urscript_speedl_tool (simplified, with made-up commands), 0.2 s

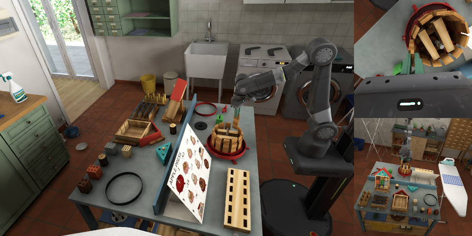R 342 746 1036, 0 100 0, -71 0 -71, 7. Base. Camera 979, -2 59 81, 100 4 0

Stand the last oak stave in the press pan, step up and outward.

speedl(in_tool([0.000, 0.002, 0.108, 0.00, 0.00, 0.00]), a=5)
rq_move(255)
set_base([0.000, 0.000, 0.00])
